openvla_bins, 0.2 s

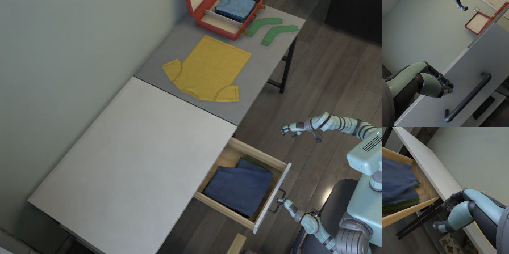R 486 40 1953, -20 46 86, -96 -28 -7, 36, tips 13 15 105, 17 63 105, 3 63 105. L 435 368 1943, -48 -2 88, 57 76 32, 0, tips 11 -36 104, 18 -40 105, 3 -42 104. Base. Camera 1955, -6 -51 -86

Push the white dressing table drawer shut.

129 128 128 128 128 128 113 128 128 128 128 128 128 128 128 128 128 128 128 129 127 129 0 128 128 128 128 128 128 128 128 128 128 128 128
